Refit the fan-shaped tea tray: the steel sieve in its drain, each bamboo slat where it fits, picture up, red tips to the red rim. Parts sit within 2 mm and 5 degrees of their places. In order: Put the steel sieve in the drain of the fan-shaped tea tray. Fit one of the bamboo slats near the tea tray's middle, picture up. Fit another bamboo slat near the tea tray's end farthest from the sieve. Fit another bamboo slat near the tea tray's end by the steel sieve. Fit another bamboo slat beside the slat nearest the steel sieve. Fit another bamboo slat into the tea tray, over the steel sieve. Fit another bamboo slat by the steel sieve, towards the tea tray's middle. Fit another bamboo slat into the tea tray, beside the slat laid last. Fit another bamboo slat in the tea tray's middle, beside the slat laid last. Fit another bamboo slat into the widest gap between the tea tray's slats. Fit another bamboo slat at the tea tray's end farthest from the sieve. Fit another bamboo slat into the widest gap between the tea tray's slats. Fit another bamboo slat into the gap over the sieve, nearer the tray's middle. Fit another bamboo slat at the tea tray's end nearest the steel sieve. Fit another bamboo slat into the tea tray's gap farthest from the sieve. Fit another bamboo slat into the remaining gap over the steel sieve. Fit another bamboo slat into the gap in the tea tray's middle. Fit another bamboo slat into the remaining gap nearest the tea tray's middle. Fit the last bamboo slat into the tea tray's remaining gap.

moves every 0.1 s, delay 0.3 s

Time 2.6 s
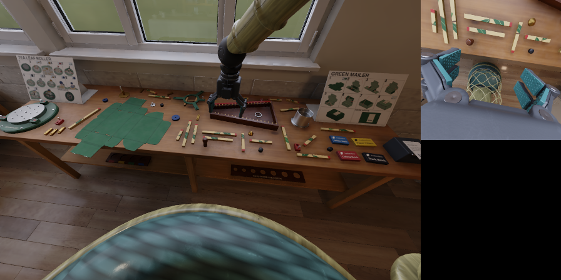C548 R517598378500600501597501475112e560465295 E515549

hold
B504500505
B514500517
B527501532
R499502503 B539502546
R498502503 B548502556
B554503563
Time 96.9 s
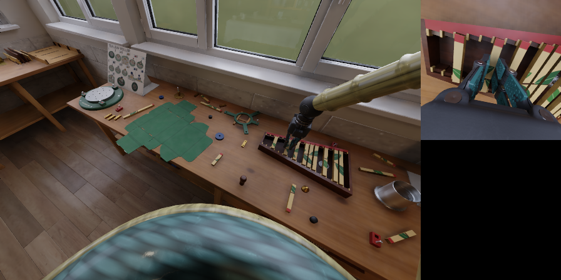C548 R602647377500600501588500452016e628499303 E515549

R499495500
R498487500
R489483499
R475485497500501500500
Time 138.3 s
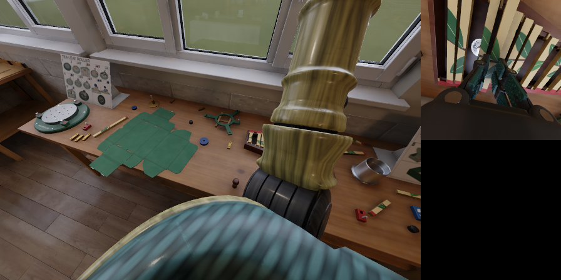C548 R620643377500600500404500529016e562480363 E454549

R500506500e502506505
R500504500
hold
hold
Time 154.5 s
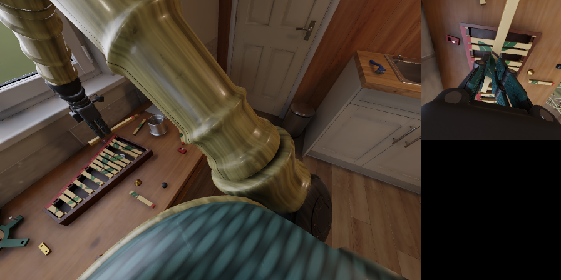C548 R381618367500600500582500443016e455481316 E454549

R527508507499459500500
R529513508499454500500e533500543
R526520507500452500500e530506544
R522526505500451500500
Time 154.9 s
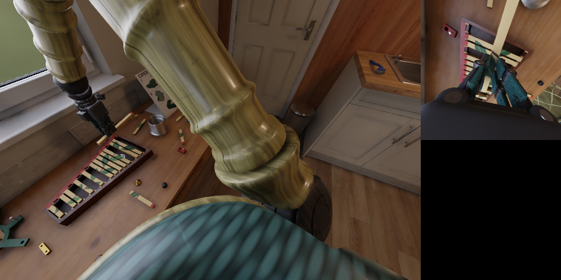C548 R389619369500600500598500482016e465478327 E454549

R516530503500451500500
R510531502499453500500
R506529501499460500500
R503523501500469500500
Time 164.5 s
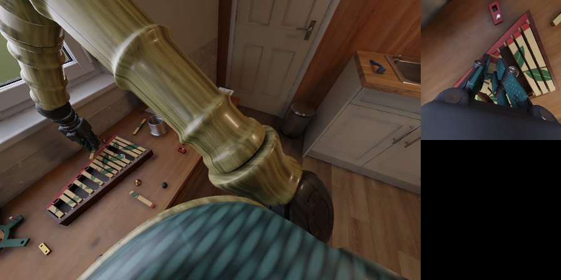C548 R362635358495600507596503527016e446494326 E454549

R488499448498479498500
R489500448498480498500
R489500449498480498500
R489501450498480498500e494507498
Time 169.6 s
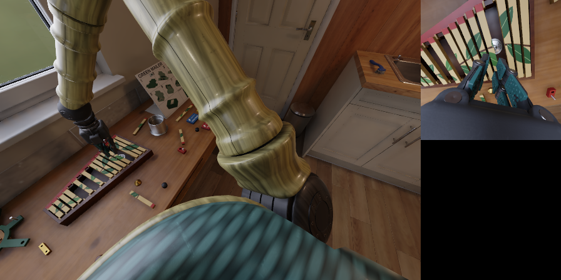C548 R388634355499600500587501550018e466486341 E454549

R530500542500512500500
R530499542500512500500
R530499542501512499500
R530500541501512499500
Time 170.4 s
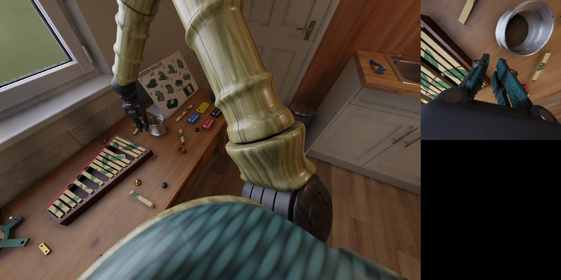C548 R417634396499600500599501510018e487486358 E454549

R529499541501512500500
R530500541501513500500e518507514
R531500542501513499500e518509515
R530503542500512499500e515510515
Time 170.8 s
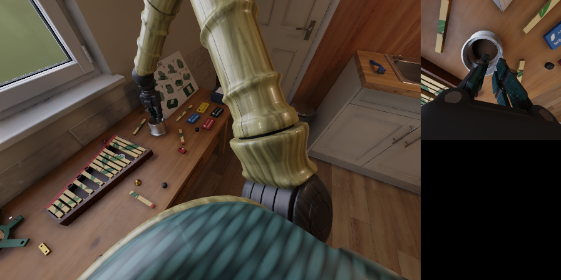C548 R430634415499600500600501492018e496488365 E454549

R528505540500512500500e512512515
R525509536501511500500e510513514
R522513530501509500500
R518517524501508500500
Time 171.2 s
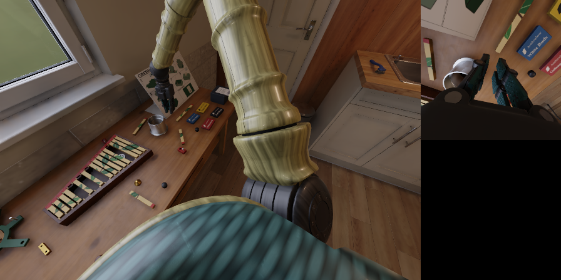C548 R442635431500600499597500475018e501492371 E454549

R513521518501508500500
R508523511501506499500
R504521505501504499500
R501517501500502500500
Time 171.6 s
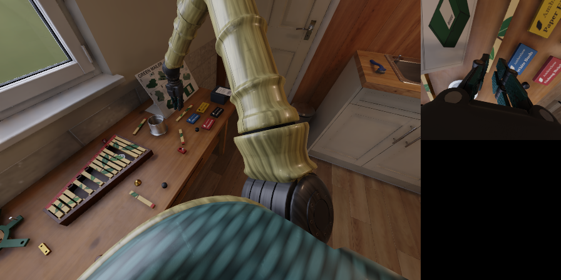C548 R451641444499600500592500461018e505499377 E454549

R500513499500501500500
R500508499
hold
hold
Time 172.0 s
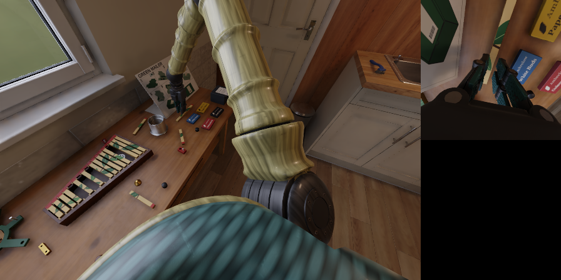C548 R452650447500600500590500456018e502505381 E454549

hold
R500500500
hold
hold
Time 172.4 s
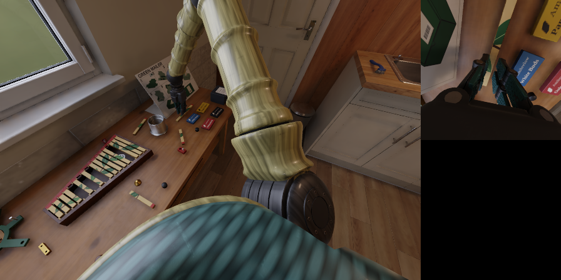C548 R452651447500600500590500456018e501506381 E454549

hold
R500504501
R501509502500500501500
R501511501
R500509500
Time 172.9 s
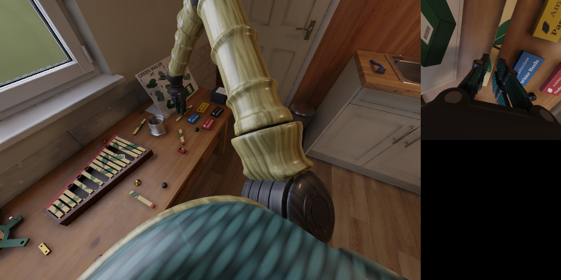C548 R452652447500600500590500456018e501506381 E454549

R499505500
R500502500
hold
R500501500500501500491
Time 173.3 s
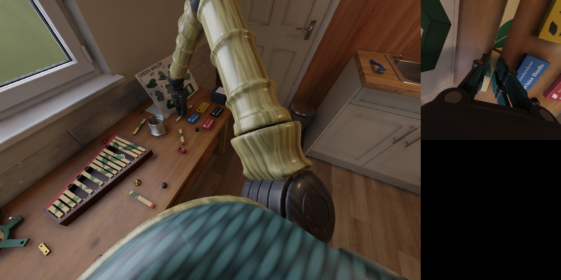C548 R452656447499600500590500456018e501510383 E454549

hold
R500499499
hold
R500498500
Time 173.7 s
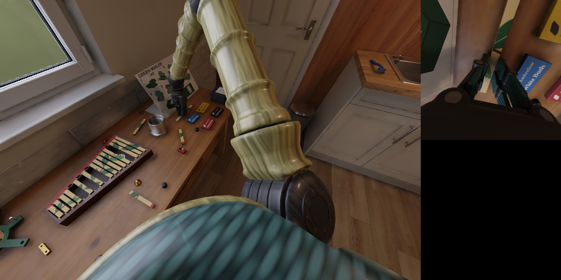C548 R452657448499600500589500455016e501510383 E454549

R500491500
R499481499500499500500e507488495
R497469495500498500500e508481491
R494463491500496500500e507476486
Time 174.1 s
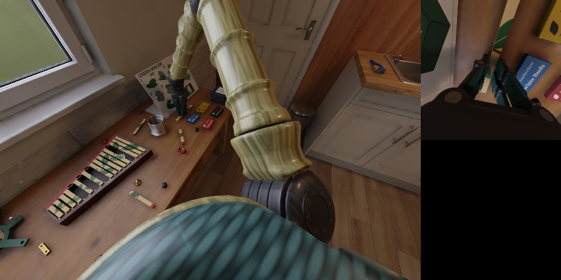C548 R453656447499600500589500455016e501510383 E454549

R488463483500490499500e506474484
R482466475500485499500
R478473468500482500500
R475480464500481500500
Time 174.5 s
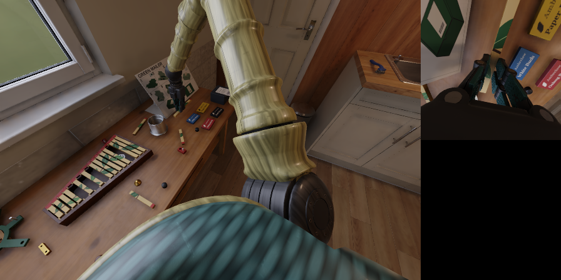C548 R451643445499600500592501460015e504502379 E454549

R474486463499481500500
R472491462499481500500e495490489
R473495461499482500500e493493491
R473496461500482500500e491493490
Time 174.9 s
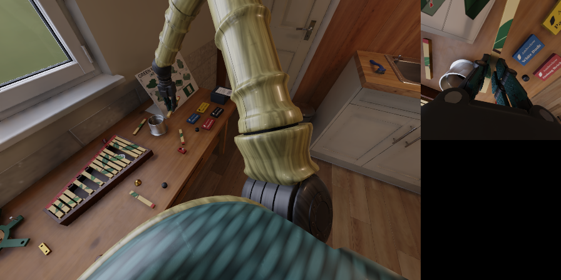C548 R441632430500600501599500487015e504492372 E454549

R472497461500481500500
R472499461499481500500
R472500461499482500500
R473500461499482500500
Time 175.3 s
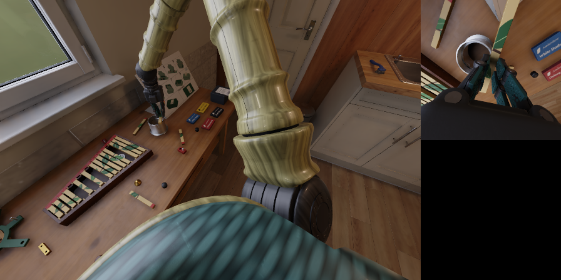C548 R429630413500600501599500516015e500487366 E454549

R473499461500482501500e488499493
R473499461500482501500
R473500461499481500500
R472500461499481500500
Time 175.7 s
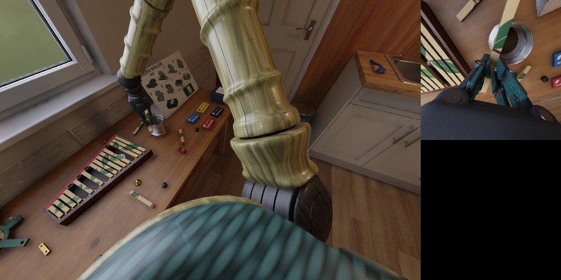C548 R417630395500600500590500543015e493486362 E454549

R472501461499482500500e484503493
R473503461500482500500e483504494
R476507464500483501500
R478510469499484501500
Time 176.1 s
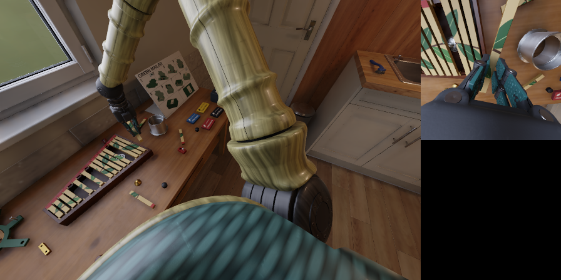C548 R405630378500600500574500567015e487486358 E454549

R482515475499486500500
R487519482500489500500
R493519489500491501500
R497516495500494501500
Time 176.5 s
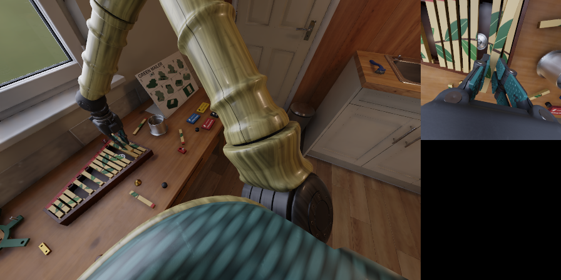C548 R395633363500600500555500584015e478488355 E454549

R500512499500497500500
R500510499500498500500
R500506499
R500501500
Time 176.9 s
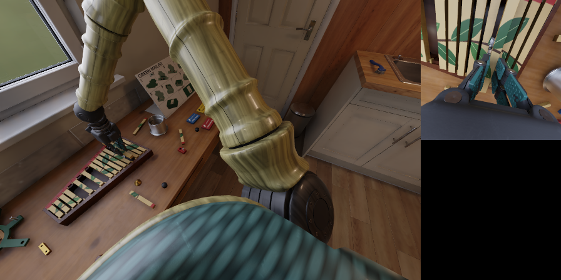C548 R392642359500600500544500590015e471494355 E454549

hold
hold
hold
hold
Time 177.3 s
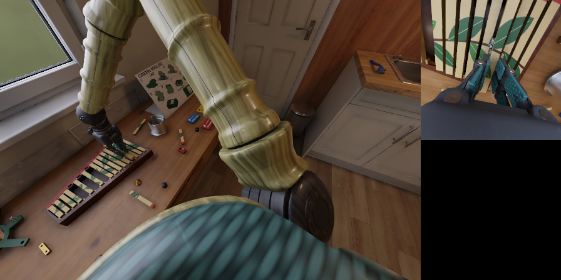C548 R392643359500600500543500590015e470495355 E454549

hold
R500502500
R499505500
R499506500
R500506500
R501504500
R501503500
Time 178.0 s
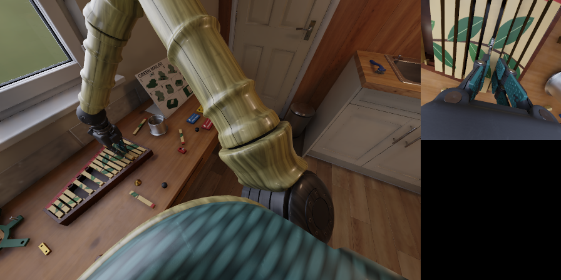C548 R392644359500600500543500590015e469496355 E454549

hold
hold
hold
hold
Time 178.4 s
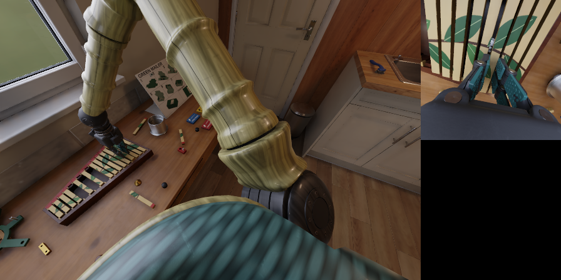C548 R392647359500600500543500590015e468497355 E454549

R499500499500500500510
R499500499500500500503
R500499500
R500493501500502500500e505498502
R500486504500505500500
R500486516500512500500
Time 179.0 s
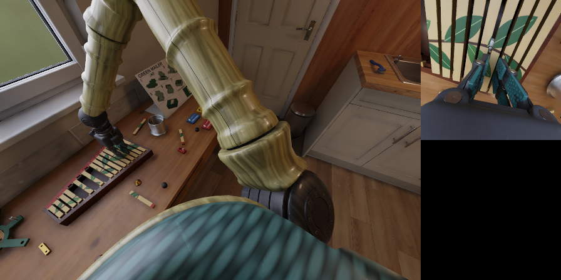C548 R392646359500600500543500590020e468497355 E454549

R499491529500519500500
R498496540500524500500
R499500547500528499500
R499500548500529500500e499510508
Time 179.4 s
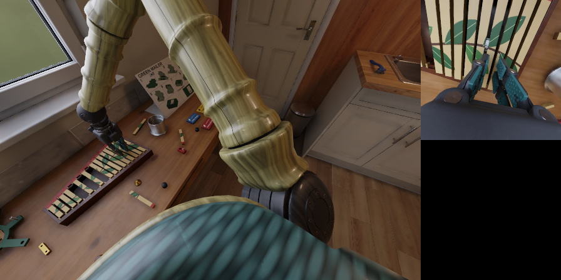C548 R392642362500600500552500586019e471495356 E454549

R499500547501529500500e499510508
R499500548501529500500
R498500547501528500500
R499501544501527500500
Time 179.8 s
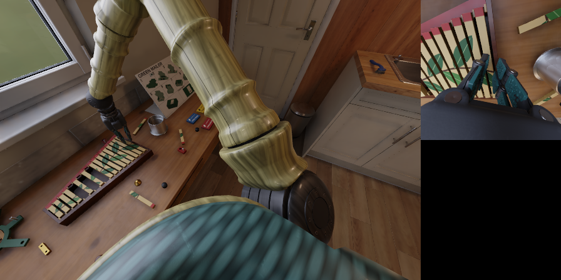C548 R391641381500600499581501558019e472498359 E454549

R499501541501525500500
R499503536501522500500
R499507529501519500500
R499511521501515500500
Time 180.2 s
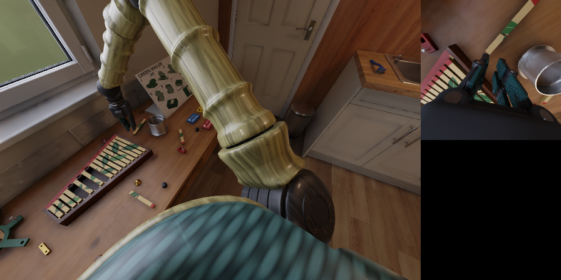C548 R390641402500600499598500518019e470503362 E454549

R500513514501512500500e495514506
R500513508501508500500e496512505
R500513504500505500500e495509502
R500511501e495507501
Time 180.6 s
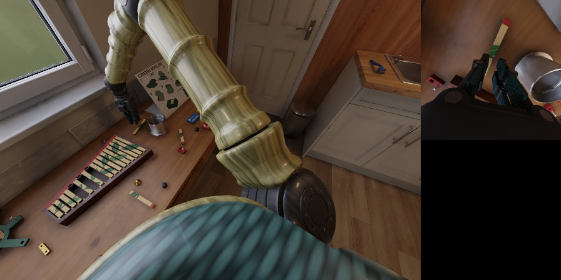C548 R390644416500600500599500488019e466510364 E454549

R500509499e497505501
R500506499e499503501
hold
hold
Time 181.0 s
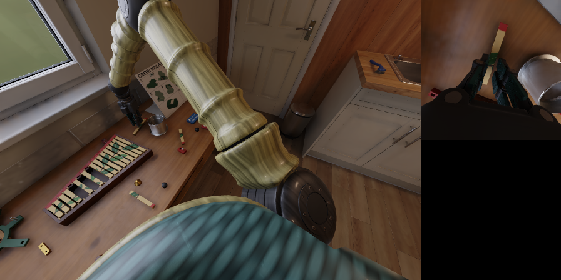C548 R390650418500600500598500479019e464514366 E454549

hold
hold
hold
hold
R501504501
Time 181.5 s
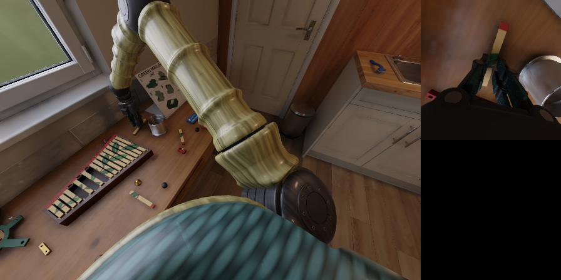C548 R390652418500600500598500480019e464515366 E454549

R501508502
R501510501
R500508500
R500505499501501500500
R500503500
R500501500500500500500
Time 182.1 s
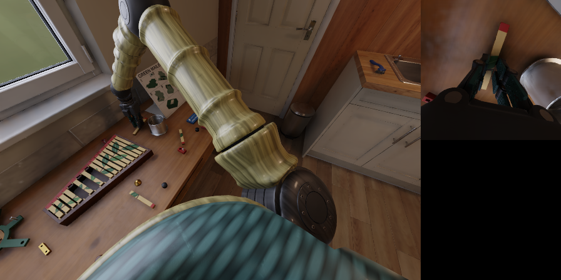C548 R390655419500600500598500480019e463517367 E454549

R500501500500500500491
R500500500500500500500
hold
hold
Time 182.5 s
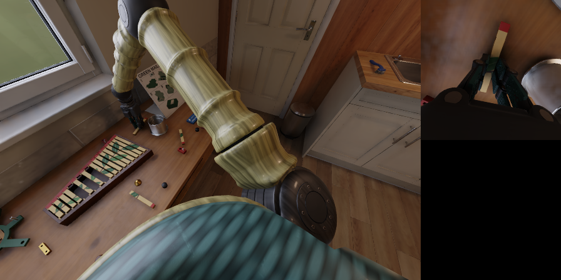C548 R390656419500600500598500479019e462518367 E454549

R500498499
R500491499500500500494
R500481498
R499471493500498500500
